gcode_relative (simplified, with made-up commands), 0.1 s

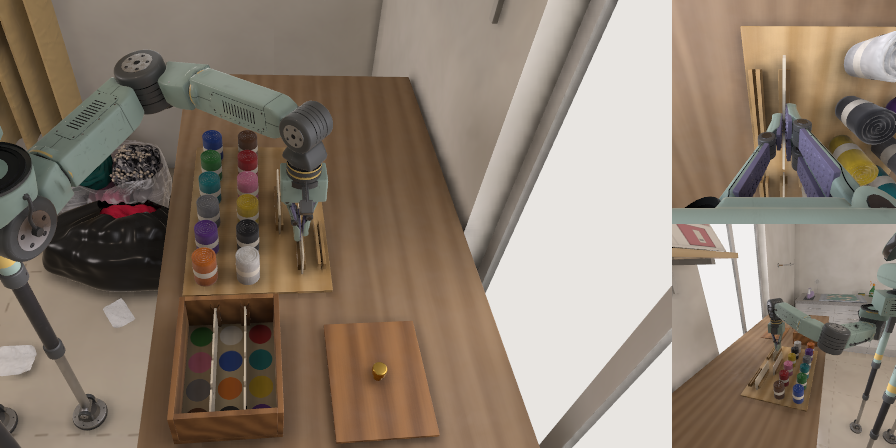R 707 94 68, 0 0 -100, -100 0 0, 2. Base. Camera 627 -675 887, 13 68 -72, 99 -10 8

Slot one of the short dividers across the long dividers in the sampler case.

G91 G1 X0.0 Y0.0 Z0.0 A0.0 B0.0 C0.0 S0.0
